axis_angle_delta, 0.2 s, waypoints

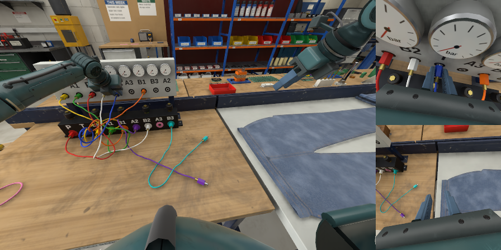R 456 -372 303, 52 13 -85, 25 -97 1, 32. L 717 240 197, 67 0 -75, 1 -100 1, 18. Base. Camera 110 -12 456, 77 -11 -63, -15 -99 0

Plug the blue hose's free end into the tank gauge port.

right position: 0.3 0.0 -0.2; rotation: 0.06 1.00 0.01 0.2
left position: 1.8 0.0 -0.3; rotation: 0.10 -1.00 0.00 2.2; gripper: 0.0
